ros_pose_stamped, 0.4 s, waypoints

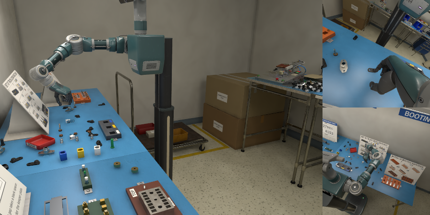R 501 -57 988, -2 -20 -98, -99 11 0, 20, tips 15 23 124, 15 72 126, 6 44 74, -10 40 66, -22 39 59. Base. Camera 544 1380 1389, -39 -87 -30, -91 41 1
pose: {position: {x: 0.5010, y: -0.0567, z: 0.9879}, orientation: {x: 0.665, y: -0.740, z: 0.067, w: 0.073}}
gripper: {position: 0.0201}
thumb: {thumb_x: 0.0151, thumb_y: 0.0225, thumb_z: 0.1241}
index: {index_x: 0.0155, index_y: 0.0715, index_z: 0.1255}
middle: {middle_x: 0.0060, middle_y: 0.0438, middle_z: 0.0740}
ring: {ring_x: -0.0096, ring_y: 0.0402, ring_z: 0.0656}
little: {little_x: -0.0215, little_y: 0.0394, little_z: 0.0591}
base: {forward: 0.0000, left: 0.0000, turn_left: 0.000}

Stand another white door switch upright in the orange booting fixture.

pose: {position: {x: 0.4985, y: 0.0275, z: 0.9510}, orientation: {x: 0.783, y: -0.610, z: 0.097, w: 0.073}}
gripper: {position: 0.0199}
thumb: {thumb_x: 0.0149, thumb_y: 0.0224, thumb_z: 0.1241}
index: {index_x: 0.0154, index_y: 0.0714, index_z: 0.1255}
middle: {middle_x: 0.0058, middle_y: 0.0432, middle_z: 0.0736}
ring: {ring_x: -0.0096, ring_y: 0.0402, ring_z: 0.0653}
little: {little_x: -0.0213, little_y: 0.0394, little_z: 0.0589}
base: {forward: -0.0001, left: -0.0001, turn_left: 0.000}
